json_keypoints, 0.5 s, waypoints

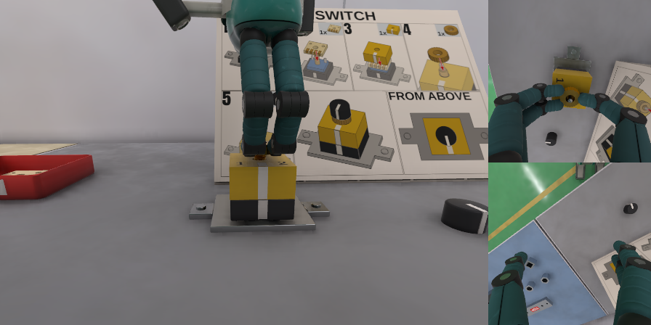R 489 -235 176, 0 0 -100, 0 100 0, 126, tips 0 -75 146, 12 74 147, -12 74 147. L 367 125 61, 0 -1 -100, 84 55 0, 18, tips 0 20 130, 12 -15 130, -12 -16 130. Base. Camera 172 42 105, 86 44 -24, 45 -89 0
{"right": {"points": [488.3, -235.1, 296.3, 488.5, -308.1, 176.3, 488.5, -162.0, 176.4], "thumb": [0.0, -74.9, 145.6], "index": [11.5, 73.6, 146.7], "middle": [-11.5, 73.6, 146.7]}, "left": {"points": [366.9, 125.9, 181.1, 382.9, 135.5, 61.0, 350.7, 114.6, 61.1], "thumb": [0.0, 20.0, 129.7], "index": [11.5, -15.3, 130.4], "middle": [-11.5, -15.5, 130.4]}, "base": [0.0, 0.0, 0.000]}

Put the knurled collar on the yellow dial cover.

{"right": {"points": [488.7, -234.5, 296.1, 488.8, -307.5, 176.1, 488.8, -161.4, 176.1]}, "left": {"points": [367.6, 126.2, 179.4, 378.6, 120.6, 59.4, 357.7, 131.7, 59.4], "thumb": [0.0, 11.5, 126.0], "index": [11.5, -6.6, 125.9], "middle": [-11.5, -6.9, 125.8]}, "base": [0.2, -0.1, 0.000]}
